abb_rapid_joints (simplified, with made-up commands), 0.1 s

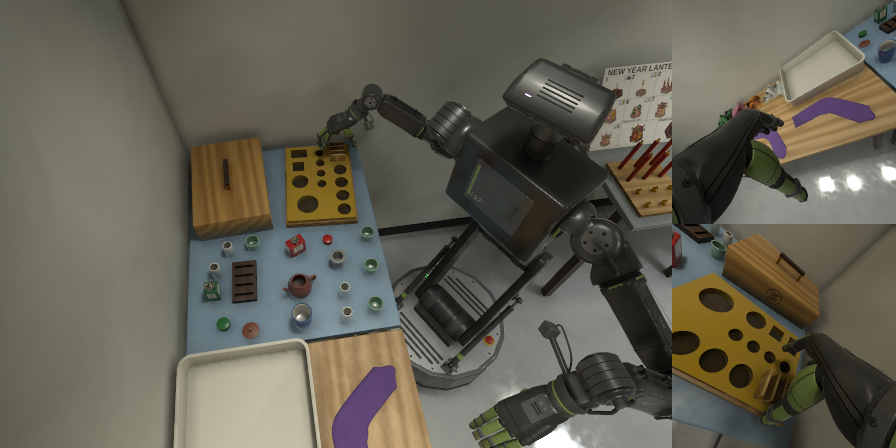R joints -34 15 77 118 54 -81 -18, 127 -585 113, 2 -1 -100, 84 -54 2, 96, tips 15 -12 123, 24 102 126, 6 106 125, -10 40 66, -22 39 60. L joints 47 69 -16 117 78 -91 17, 434 338 344, -1 1 -100, -96 29 1, 96, tips 15 12 123, 21 -106 124, 4 -106 125, -13 -107 122, -28 -104 102. Torso joints 461. Base. Camera 773 257 1236, -33 -43 -84, -80 60 0
T_ROB_R: MoveAbsJ [-34.1,14.8,77.2,118.3,54.5,-80.5,-17.9], v10, fine, tool0;
T_ROB_R: g_MoveTo 96.0;
T_ROB_R: Set_thumb [14.8,-11.7,122.9];
T_ROB_R: Set_index [23.6,101.5,125.6];
T_ROB_R: Set_middle [5.9,106.4,124.9];
T_ROB_R: Set_ring [-9.6,40.1,66.1];
T_ROB_R: Set_little [-21.5,39.3,59.9];
T_ROB_L: MoveAbsJ [46.7,68.8,-16.0,116.7,77.8,-90.9,17.4], v10, fine, tool0;
T_ROB_L: g_MoveTo 96.0;
T_ROB_L: Set_thumb [15.0,12.0,123.1];
T_ROB_L: Set_index [21.1,-105.6,124.2];
T_ROB_L: Set_middle [4.0,-106.2,125.3];
T_ROB_L: Set_ring [-12.6,-106.9,121.5];
T_ROB_L: Set_little [-28.1,-104.4,102.2];
Set_torso [460.8];
Set_base [0.0,0.0,0.0];

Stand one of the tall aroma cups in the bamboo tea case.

T_ROB_R: MoveAbsJ [-33.5,14.7,75.9,119.7,53.1,-80.8,-16.3], v60, fine, tool0;
T_ROB_R: g_MoveTo 82.4;
T_ROB_R: Set_thumb [14.8,2.8,124.9];
T_ROB_R: Set_index [23.6,95.0,125.6];
T_ROB_R: Set_middle [5.9,95.8,125.9];
T_ROB_R: Set_little [-21.4,39.4,59.9];
Set_base [0.0,-0.1,0.0];
